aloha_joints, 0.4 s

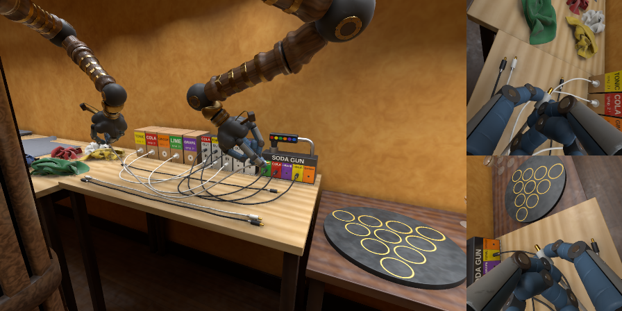R joints 57 79 -132 132 32 -108 -27, 478 -396 190, 27 -63 -73, -30 66 -69, 0, tips 0 21 148, 13 0 177, 0 -24 106, -17 1 180. L joints 36 88 -137 130 48 -101 -7, 479 325 188, 27 63 -73, 29 67 69, 0, tips 0 -20 147, 14 0 178, 0 24 106, -15 0 178. Torso joints 525. Base. Camera -224 -607 429, 87 39 -29, 41 -91 1
[0.637, 1.528, -2.384, 2.274, 0.842, -1.768, -0.120, 0.00, 0.000, -0.020, 0.147, 0.014, 0.000, 0.178, 0.000, 0.024, 0.106, -0.015, 0.000, 0.178, 0.996, 1.386, -2.309, 2.305, 0.565, -1.883, -0.463, 0.00, 0.000, 0.021, 0.148, 0.013, 0.000, 0.177, 0.000, -0.024, 0.106, -0.017, 0.001, 0.180, 0.525, 0.000, 0.000, 0.000]

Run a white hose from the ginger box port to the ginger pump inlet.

[0.648, 1.622, -2.462, 2.307, 0.574, -1.589, -0.398, 0.00, 0.000, -0.027, 0.140, -0.004, 0.000, 0.167, 0.000, 0.026, 0.113, 0.004, 0.000, 0.166, 0.826, 1.460, -2.341, 2.312, 0.449, -1.715, -0.650, 0.00, 0.000, 0.027, 0.140, -0.006, 0.001, 0.166, 0.000, -0.026, 0.113, 0.003, 0.000, 0.168, 0.526, 0.000, 0.000, 0.000]
